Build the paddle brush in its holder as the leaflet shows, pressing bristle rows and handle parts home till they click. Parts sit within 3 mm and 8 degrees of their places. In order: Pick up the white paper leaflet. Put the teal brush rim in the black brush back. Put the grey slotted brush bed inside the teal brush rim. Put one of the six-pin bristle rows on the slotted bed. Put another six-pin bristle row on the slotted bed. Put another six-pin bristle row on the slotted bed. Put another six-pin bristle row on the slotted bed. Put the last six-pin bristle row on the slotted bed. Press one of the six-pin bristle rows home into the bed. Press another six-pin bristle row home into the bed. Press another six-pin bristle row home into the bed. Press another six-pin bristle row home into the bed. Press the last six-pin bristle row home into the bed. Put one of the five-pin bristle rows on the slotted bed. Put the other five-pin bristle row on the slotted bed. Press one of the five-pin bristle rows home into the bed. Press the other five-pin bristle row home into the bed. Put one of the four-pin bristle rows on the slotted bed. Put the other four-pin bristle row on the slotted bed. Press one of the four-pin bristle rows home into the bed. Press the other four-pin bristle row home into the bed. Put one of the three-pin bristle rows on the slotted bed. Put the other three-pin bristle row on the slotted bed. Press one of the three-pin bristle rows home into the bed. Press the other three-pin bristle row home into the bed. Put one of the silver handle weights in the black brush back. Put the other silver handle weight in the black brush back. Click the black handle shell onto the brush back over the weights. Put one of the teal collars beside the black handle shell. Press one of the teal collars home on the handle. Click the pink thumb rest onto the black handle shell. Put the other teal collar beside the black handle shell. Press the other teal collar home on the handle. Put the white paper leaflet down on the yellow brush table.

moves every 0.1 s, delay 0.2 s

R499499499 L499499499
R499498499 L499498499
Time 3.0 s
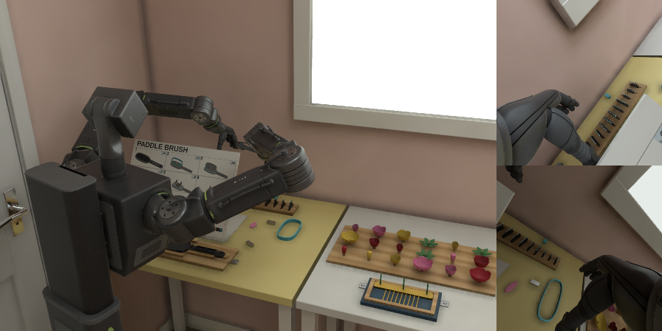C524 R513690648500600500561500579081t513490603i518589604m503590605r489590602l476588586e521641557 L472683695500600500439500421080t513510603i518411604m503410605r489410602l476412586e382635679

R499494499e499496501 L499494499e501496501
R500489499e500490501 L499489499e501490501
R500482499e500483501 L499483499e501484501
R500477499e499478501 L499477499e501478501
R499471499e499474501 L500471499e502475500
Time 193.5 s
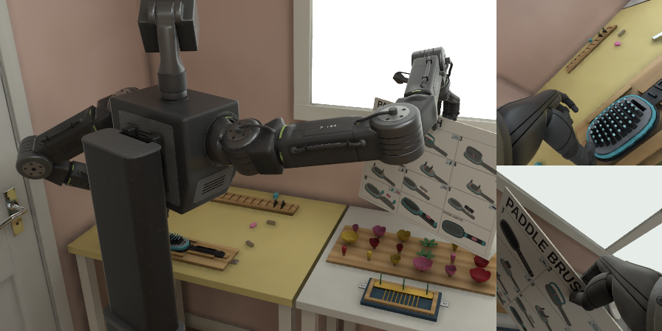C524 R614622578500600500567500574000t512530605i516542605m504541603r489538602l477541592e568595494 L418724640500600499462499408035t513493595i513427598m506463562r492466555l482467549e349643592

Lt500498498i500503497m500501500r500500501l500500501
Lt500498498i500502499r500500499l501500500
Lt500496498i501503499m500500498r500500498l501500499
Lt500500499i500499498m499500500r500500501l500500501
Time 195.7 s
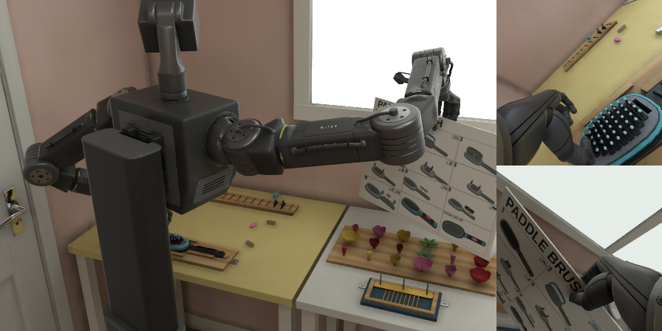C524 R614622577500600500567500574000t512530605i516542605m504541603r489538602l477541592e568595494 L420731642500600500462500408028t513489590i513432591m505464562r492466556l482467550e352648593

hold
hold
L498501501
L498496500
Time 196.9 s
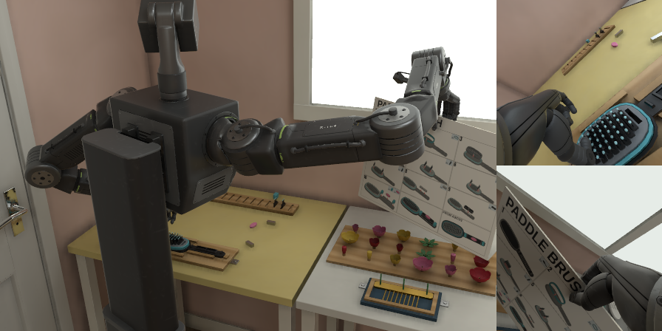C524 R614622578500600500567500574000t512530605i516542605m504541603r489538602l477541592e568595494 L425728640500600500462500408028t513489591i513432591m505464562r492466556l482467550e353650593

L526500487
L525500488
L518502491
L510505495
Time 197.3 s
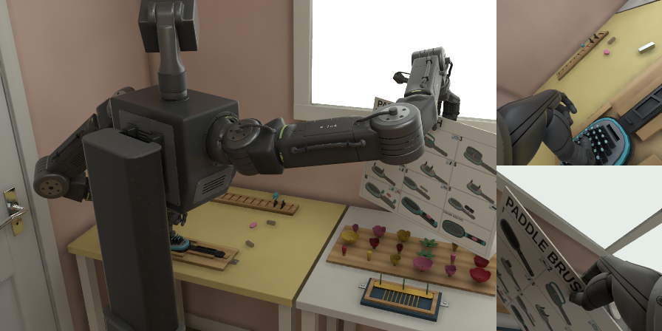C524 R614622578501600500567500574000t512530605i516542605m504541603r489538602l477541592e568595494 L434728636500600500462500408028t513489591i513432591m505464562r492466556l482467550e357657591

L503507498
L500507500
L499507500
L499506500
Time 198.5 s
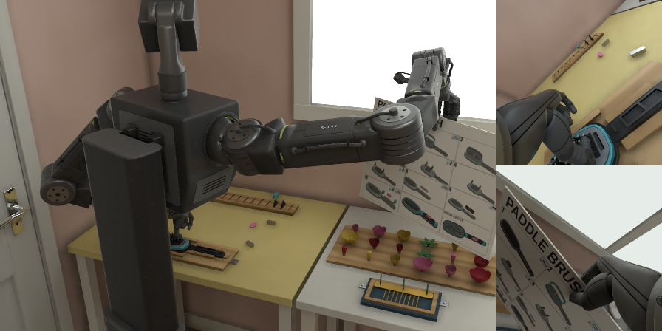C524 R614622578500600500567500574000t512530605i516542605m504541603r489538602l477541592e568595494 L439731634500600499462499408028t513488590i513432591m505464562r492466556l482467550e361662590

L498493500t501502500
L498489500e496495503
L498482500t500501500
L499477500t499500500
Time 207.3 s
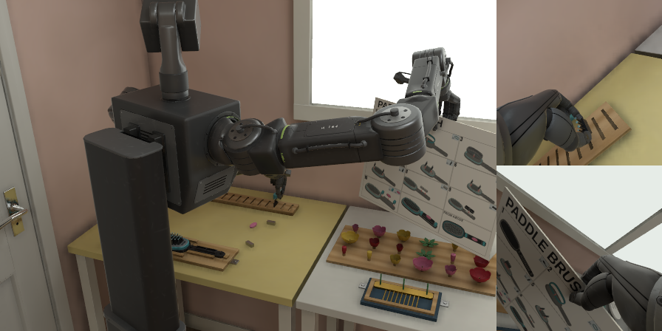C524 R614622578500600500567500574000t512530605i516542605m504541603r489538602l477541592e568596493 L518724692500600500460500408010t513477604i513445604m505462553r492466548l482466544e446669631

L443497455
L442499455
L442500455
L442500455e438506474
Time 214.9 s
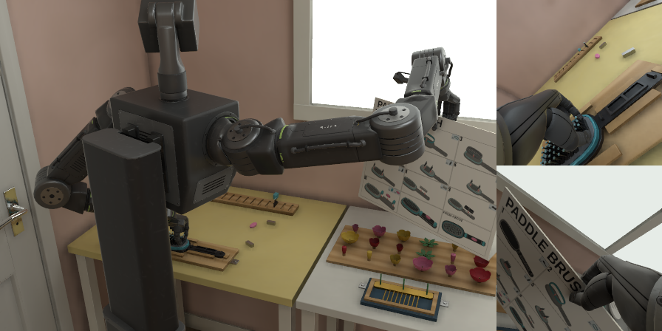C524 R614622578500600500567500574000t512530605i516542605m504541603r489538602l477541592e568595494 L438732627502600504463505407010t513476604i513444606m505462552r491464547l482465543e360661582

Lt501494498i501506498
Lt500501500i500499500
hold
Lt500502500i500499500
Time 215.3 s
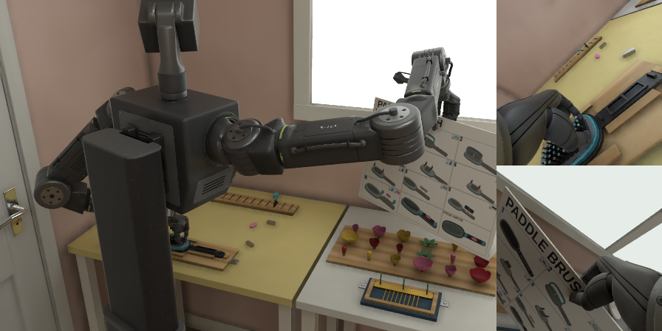C524 R614622578500600500567500574000t512530605i516542605m504541603r489538602l477541592e568595494 L438732627502600504463505407010t513476604i513444606m505462552r491464547l482465543e360661582

Lt500502500i500498500
Lt500503500i500497500
Lt500506501i500496500m500501504r500501503l500500501
Lt500507501m500502506l500502504
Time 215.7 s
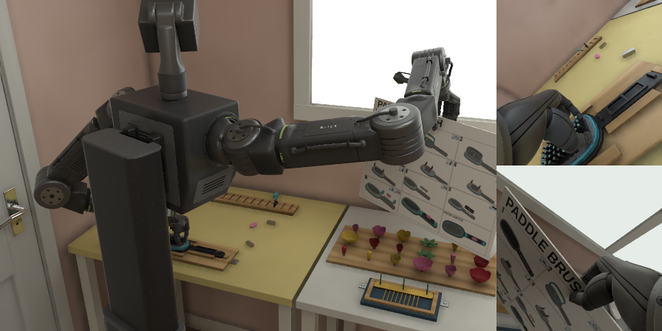C524 R614622578500600500567500574000t512530605i516542605m504541603r489538602l477541592e568595494 L438732627502600504463505407013t513478604i513441606m505462552r491464547l482465543e361661582

L498500499t500508501m500501507r501502504l500501503
Lm500500505r500501504l501502503
L498498500t500502500m500499504r500501504l501501503
L499494500t500498500r500500504
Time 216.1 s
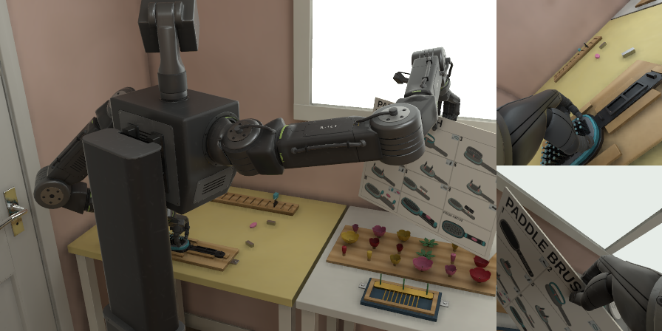C524 R614622578500600500567500574000t512530605i516542605m504541603r489538602l477541592e568595494 L438732627502600504463505407021t513485605i513438606m505464559r492466551l481466546e360661582

L499489500t500497500r500500502
L499484500t500498500i500499500r500500501l500500501
L504482505l500500501
L514481514l500500501
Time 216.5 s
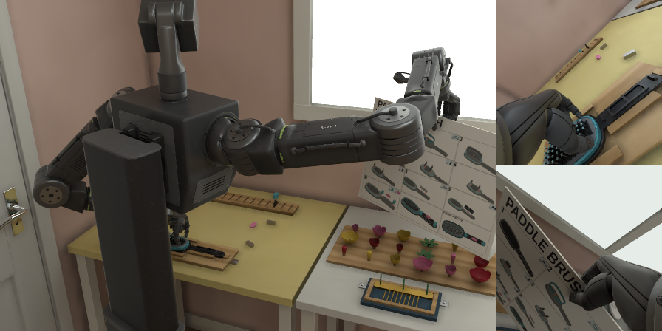C524 R614622578500600500567500574000t512530605i516542605m504541603r489538602l477541592e568595494 L438730627502600505463505407021t513484605i513438606m505463562r492466555l482467549e360660582

L527485526
L539490537
L547495544e541537539
L551498547499500500500e548536542
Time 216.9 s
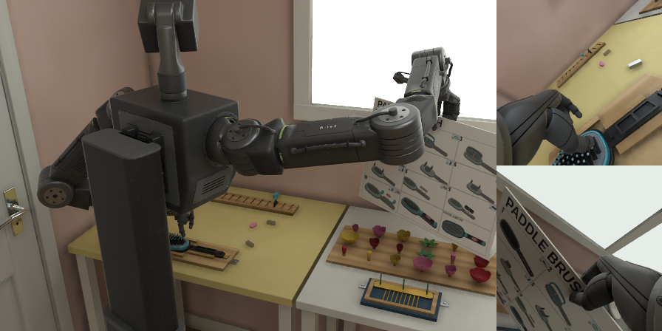C524 R614622578501600500567500574000t512530605i516542605m504541603r489538602l477541592e568595494 L443724633502600505463505407021t513484605i513437606m505463562r492466555l482468550e361662586

L552498548
L552498548499501500500
L552498548499501500500
L552498548
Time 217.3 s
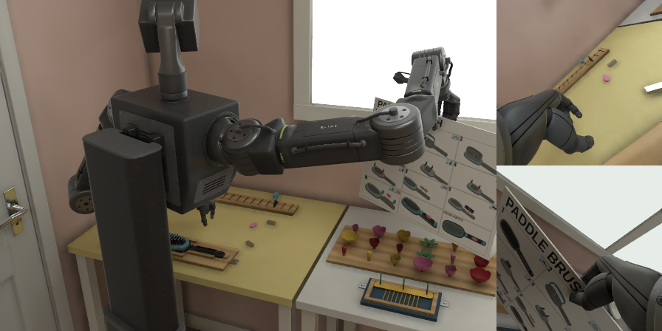C524 R614622578501600500567500574000t512530605i516542605m504541603r489538602l477541592e568596494 L460724648501600504463504407021t513484605i513437606m505463562r492466555l482467550e376674599

L552498548499500500500
L552498548e559506536
L552498548
L552498548
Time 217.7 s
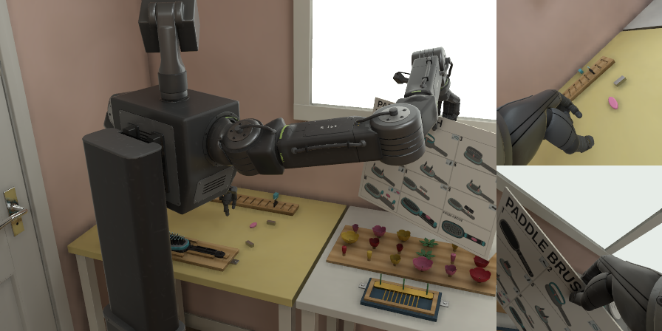C524 R614622578501600500567500574000t512530605i516542605m504541603r489538602l477541592e568596494 L477724664501600502462502407021t513484605i513437606m505463562r492466555l482467550e395680610

L552498548500501500500
L552498548
L551498548499501500500
L550499547
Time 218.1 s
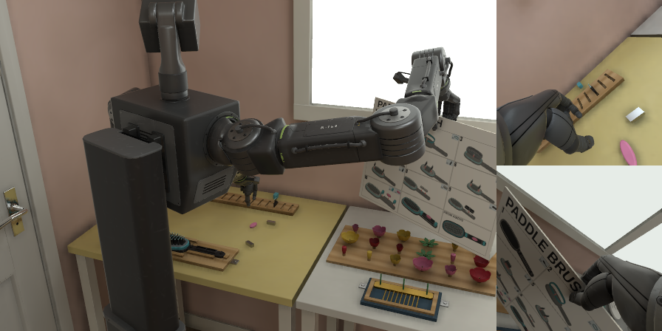C524 R614622578501600500567500574000t512530605i516542605m504541603r489538602l477541592e568596493 L495723680500600501462501408021t513484605i513437606m505463562r492466555l482467550e415680622

L542505540
L530514529
L517516516
L506512507
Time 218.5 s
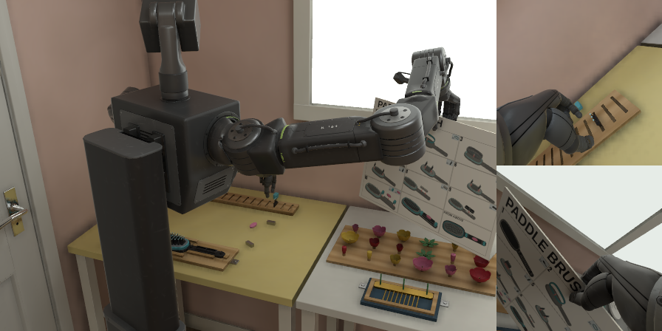C524 R614622578501600500567500574000t512530605i516542605m504541603r489538602l477541592e568596493 L511724695499600500461500408021t513484605i513437606m505463562r492466555l482467550e436673631

hold
hold
hold
hold
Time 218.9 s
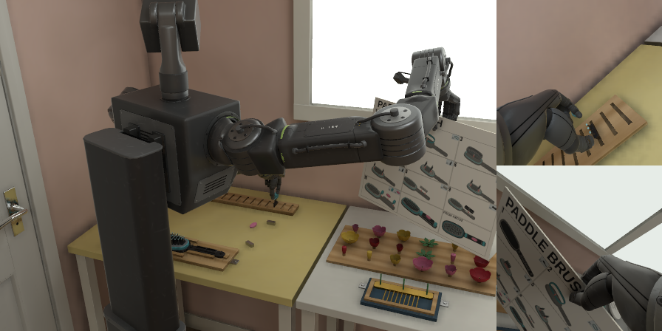C524 R614622578500600500567500574000t512530605i516542605m504541603r489538602l477541592e568596493 L514728698500600500461500408021t513484605i513437606m505463562r492466555l482467550e444669633

hold
hold
hold
hold
hold
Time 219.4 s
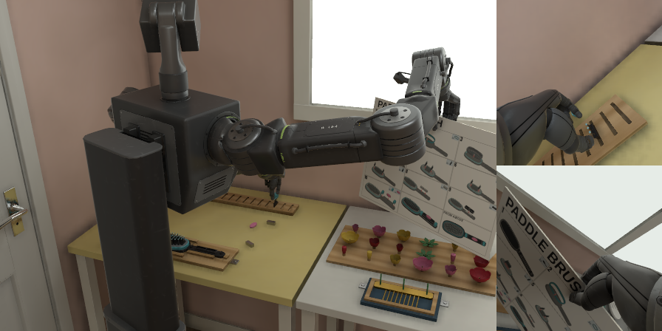C524 R614622578500600500567500574000t512530605i516542605m504541603r489538602l477541592e568596493 L514728698500600501461501408021t513484605i513437606m505463562r492466555l482467550e444669633

hold
L498498499
hold
hold
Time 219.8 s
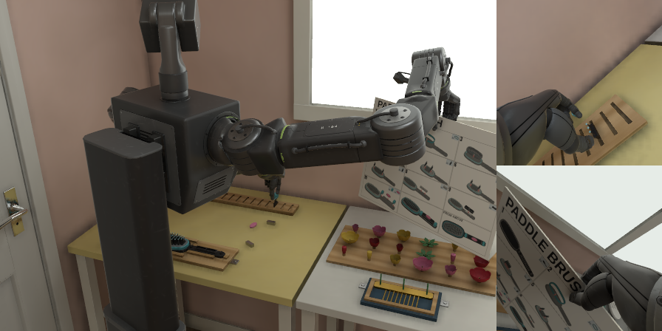C524 R614622578500600500567500574000t512530605i516542605m504541603r489538602l477541592e568596493 L514728698500600501461501408021t513484605i513437606m505463562r492466555l482467550e444669633

hold
L498501500
L498507500
L498514499499500500500
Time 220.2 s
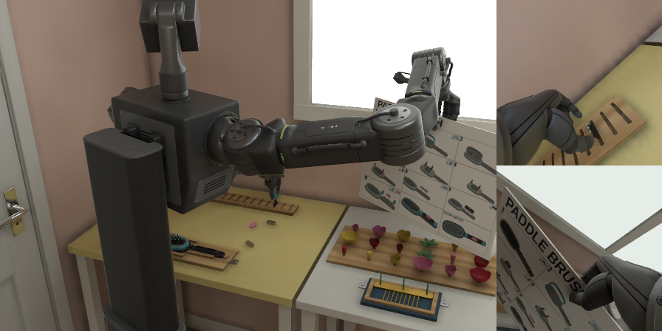C524 R614622578500600500567500574000t512530605i516542605m504541603r489538602l477541592e568596493 L514728698500600501461501408021t513484605i513437606m505463562r492466555l482467550e443669633

L499519499
L499521499
L499515499
L498509499
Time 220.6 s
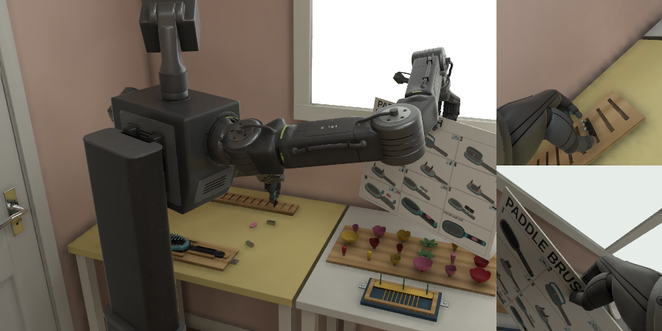C524 R614622578500600500567500574000t512530605i516542605m504541603r489538602l477541592e568596493 L514733698500600500461500408021t513484605i513437606m505463562r492466555l482467550e445668633

hold
Lt500497500i500504500
Lt500491500i500510500
Lt500490500i500511500
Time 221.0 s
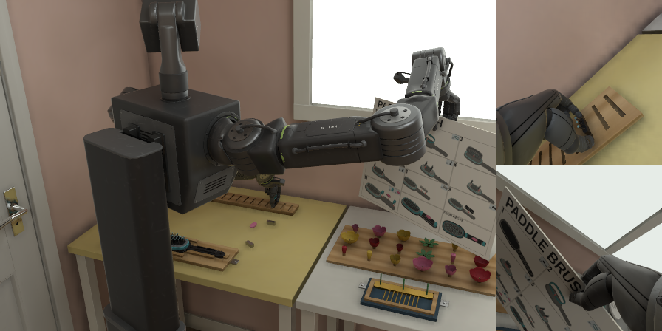C524 R614622578500600500567500574000t512530605i516542605m504541603r489538602l477541592e568596493 L514736698500600500461500408021t513484605i513437606m505463562r492466555l482467550e447667632

Lt500494499i500507498
Lt500490497i501511496m500500498r500500498l500499498
Lt501485495i502516494m500500497l501500498
Li502514496r500500497l501500498
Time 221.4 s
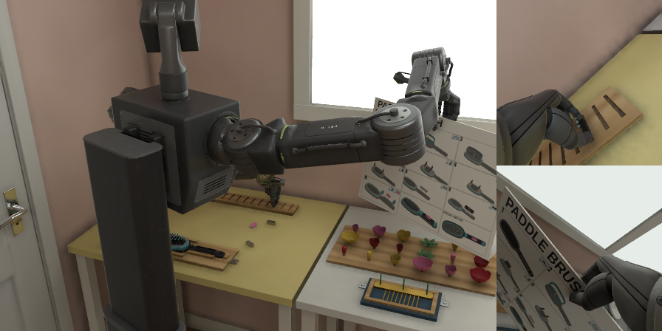C524 R614622578500600500567500574000t512530605i516542605m504541603r489538602l477541592e568596493 L514736697500600500461500408011t513478605i513444605m505463562r492466555l482467550e447667632

Lm500500497l501500498
Lr500500498
Lm500500497r500500498l500500498
hold
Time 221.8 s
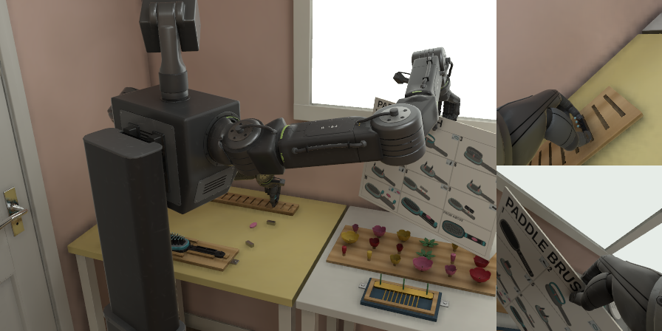C524 R614622578500600500567500574000t512530605i516542605m504541603r489538602l477541592e568596493 L514736697500600500461500408010t513476604i512445605m505463558r492466552l483467547e447667632

Lm500500497r500500498l500500498
hold
L498497500i503515495m500500498r500499498l500499498
L498493500
L498489500
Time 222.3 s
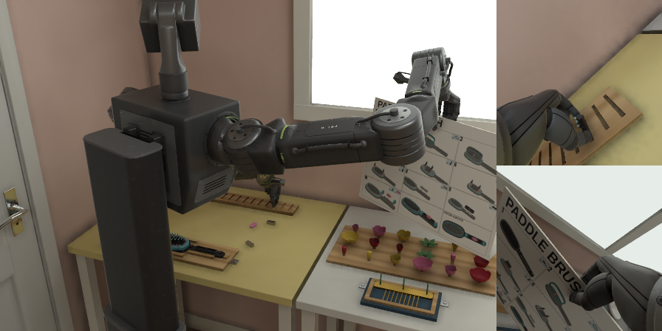C524 R614622578500600500567500574000t512530605i516542605m504541603r489538602l477541592e568596493 L514736697500600500461500408010t513476604i512445605m506463554r492467549l482467544e447667632

L498485499m500499499r500499499l500499499
L496477498
L491466496
L480464489e465513500
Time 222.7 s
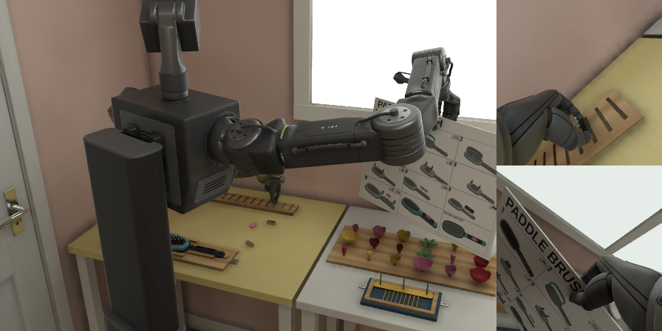C524 R614622578500600500567500574000t512530605i516542605m504541603r489538602l477541592e568596493 L514733697500600500461500408010t513476604i514445605m506462553r492465548l482466543e446668632

L463471479i501514496r499499499
L449483470
L441492465
L438497463
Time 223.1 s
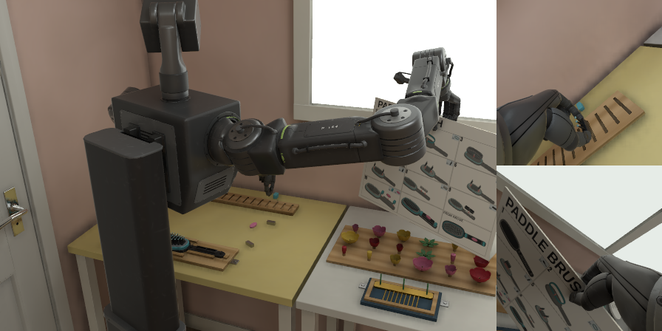C524 R614622578500600500567500574000t512530605i516542605m504541603r489538602l477541592e568596493 L507722694500600500461500408010t513476604i513445605m506462553r491464547l482465542e435672632

L438499463
L438500463
L438500463
L437500463
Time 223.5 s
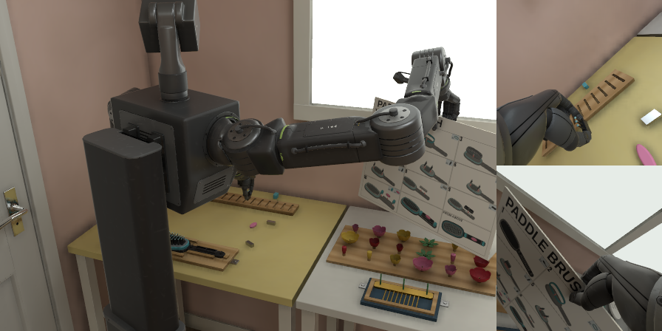C524 R614622578500600500567500574000t512530605i516542605m504541603r489538602l477541592e568596493 L487721682500600500461501408010t513476604i513445605m506462553r491464547l482465542e413678625

L437500463499500500500e435487475
L437501463e435481475
L438501463
L438501463
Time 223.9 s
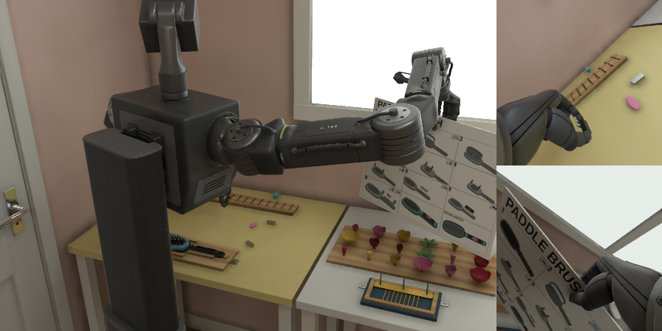C524 R614622578500600500567500574000t512530605i516542605m504541603r489538602l477541592e568596493 L468721670501600500461500408010t513476604i513445605m506462553r491464547l482465542e392678616

L438500463
L438500463
L438500463
L438500463
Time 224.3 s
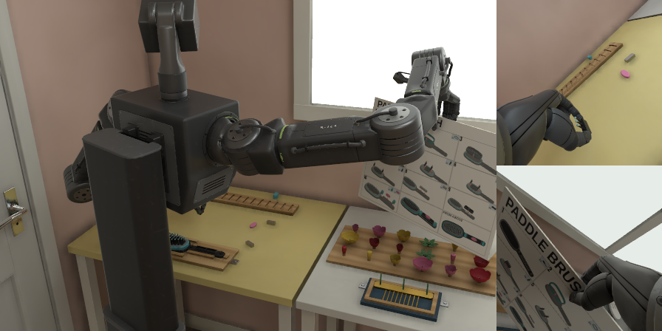C524 R614622578500600500567500574000t512530605i516542605m504541603r489538602l477541592e568596494 L448721658501600500461500408010t513476604i513445605m506462553r491464547l482465542e372669606

L438501463e458451460
L440504465
L444510467
L456517474
